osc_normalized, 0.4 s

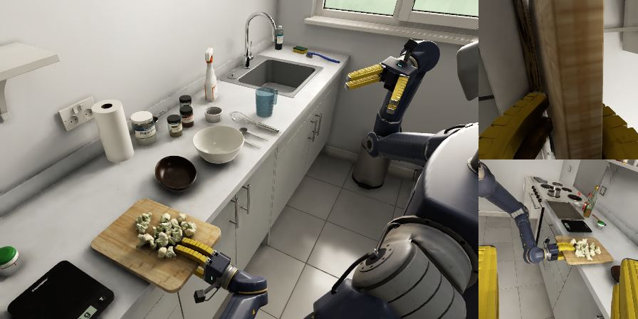R 330 -226 1324, 16 96 -24, 98 -13 14, 110. L 566 283 935, 96 24 13, -13 -3 99, 14. Camera 47 580 1700, 55 -58 -61, -73 -69 0

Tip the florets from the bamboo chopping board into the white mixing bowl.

[0.000, 0.000, 0.000, 0.000, 0.000, 0.000, -1.00, -0.005, 0.002, 0.173, 0.037, -0.154, -0.001, 0.99]
